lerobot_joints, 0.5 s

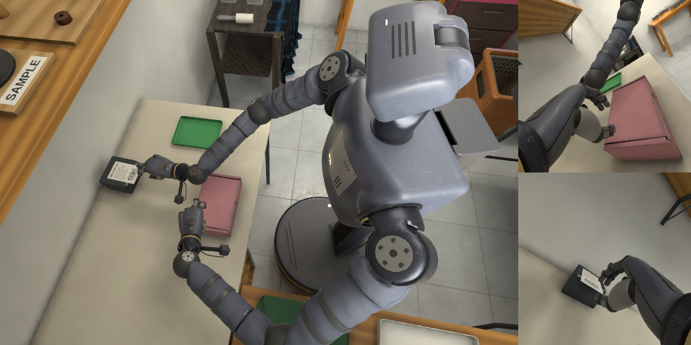R joints 40 21 -61 68 -42 -58 99, 726 -212 109, 66 -24 -71, 66 -25 71, 23, tips 15 28 125, 24 66 126, 6 66 125, -10 40 66, -21 39 60. L joints 53 29 -70 79 115 -47 -71, 518 -20 132, 0 -42 -91, 1 91 -42, 36, tips 15 -21 124, 24 -72 125, 7 -73 125, -10 -40 66, -21 -39 60. Torso joints 764. Base. Camera 323 280 1031, -1 -43 -90, -99 12 -4
{"right_j1.pos": 40.1, "right_j2.pos": 21.5, "right_j3.pos": -60.8, "right_j4.pos": 67.7, "right_j5.pos": -42.3, "right_j6.pos": -58.1, "right_j7.pos": 99.3, "right_grip.pos": 24, "right_thumb_x.pos": 15.0, "right_thumb_y.pos": 28.0, "right_thumb_z.pos": 124.6, "right_index_x.pos": 23.8, "right_index_y.pos": 65.6, "right_index_z.pos": 125.7, "right_middle_x.pos": 6.3, "right_middle_y.pos": 65.7, "right_middle_z.pos": 125.5, "right_ring_x.pos": -9.8, "right_ring_y.pos": 40.3, "right_ring_z.pos": 66.0, "right_little_x.pos": -21.5, "right_little_y.pos": 39.1, "right_little_z.pos": 59.6, "left_j1.pos": 52.7, "left_j2.pos": 28.9, "left_j3.pos": -70.4, "left_j4.pos": 79.3, "left_j5.pos": 115.4, "left_j6.pos": -47.2, "left_j7.pos": -70.9, "left_grip.pos": 38, "left_thumb_x.pos": 14.7, "left_thumb_y.pos": -21.0, "left_thumb_z.pos": 124.3, "left_index_x.pos": 24.0, "left_index_y.pos": -71.8, "left_index_z.pos": 125.5, "left_middle_x.pos": 6.6, "left_middle_y.pos": -72.6, "left_middle_z.pos": 125.3, "left_ring_x.pos": -9.6, "left_ring_y.pos": -40.4, "left_ring_z.pos": 66.0, "left_little_x.pos": -21.3, "left_little_y.pos": -39.1, "left_little_z.pos": 59.7, "t1.pos": 763.8, "forward.pos": 0.0, "left.pos": 0.0, "turn_left.pos": 0.0}

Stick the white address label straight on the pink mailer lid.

{"right_j1.pos": 42.0, "right_j2.pos": 18.6, "right_j3.pos": -61.0, "right_j4.pos": 58.6, "right_j5.pos": -44.8, "right_j6.pos": -53.5, "right_j7.pos": 103.6, "right_grip.pos": 23, "right_thumb_x.pos": 15.1, "right_thumb_y.pos": 28.0, "right_thumb_z.pos": 124.7, "right_index_x.pos": 23.8, "right_index_y.pos": 65.8, "right_index_z.pos": 125.2, "right_middle_x.pos": 6.3, "right_middle_y.pos": 65.7, "right_middle_z.pos": 125.2, "right_ring_x.pos": -9.9, "right_ring_y.pos": 40.5, "right_ring_z.pos": 65.4, "right_little_x.pos": -20.9, "right_little_y.pos": 39.2, "right_little_z.pos": 59.0, "left_j1.pos": 52.7, "left_j2.pos": 28.9, "left_j3.pos": -70.5, "left_j4.pos": 79.4, "left_j5.pos": 115.4, "left_j6.pos": -47.1, "left_j7.pos": -70.9, "left_grip.pos": 38, "left_thumb_x.pos": 14.7, "left_thumb_y.pos": -21.8, "left_thumb_z.pos": 124.8, "left_index_x.pos": 23.7, "left_index_y.pos": -72.5, "left_index_z.pos": 125.6, "left_middle_x.pos": 6.6, "left_middle_y.pos": -72.9, "left_middle_z.pos": 125.4, "left_ring_x.pos": -10.0, "left_ring_y.pos": -40.5, "left_ring_z.pos": 65.7, "left_little_x.pos": -20.9, "left_little_y.pos": -39.1, "left_little_z.pos": 59.5, "t1.pos": 763.8, "forward.pos": 0.0, "left.pos": 0.0, "turn_left.pos": 0.0}
